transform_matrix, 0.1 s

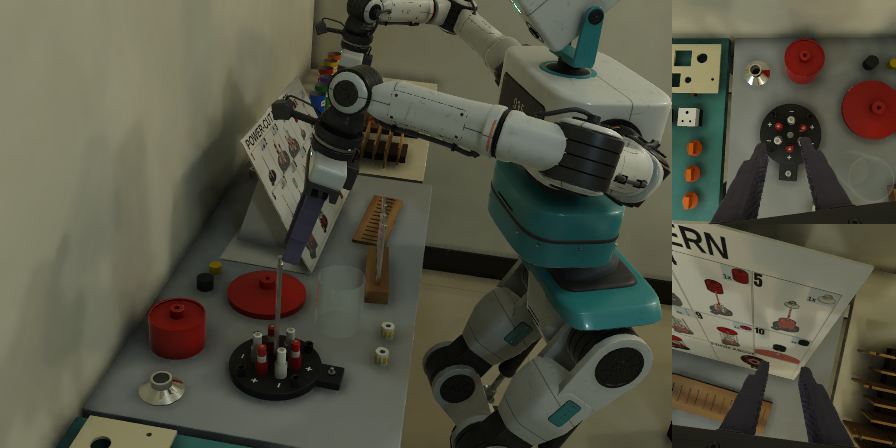R 411 -394 193, 16 -3 -99, -24 -97 -1, 36. L 580 277 244, 28 -4 -96, -15 -99 0, 40. Base. Camera 701 1246 819, -16 -86 -48, -99 15 7
right matrix: 0.957 -0.243 0.158 0.411 -0.241 -0.970 -0.030 -0.394 0.160 -0.010 -0.987 0.193; gripper: 0.036
left matrix: 0.949 -0.149 0.276 0.580 -0.142 -0.989 -0.045 0.277 0.280 0.003 -0.960 0.244; gripper: 0.040
base: 0.000 0.000 0.000

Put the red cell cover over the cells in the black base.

right matrix: 0.981 0.008 0.194 0.406 0.007 -1.000 0.004 -0.432 0.194 -0.003 -0.981 0.179
left matrix: 0.928 -0.131 0.350 0.624 -0.123 -0.991 -0.047 0.251 0.353 0.001 -0.936 0.229
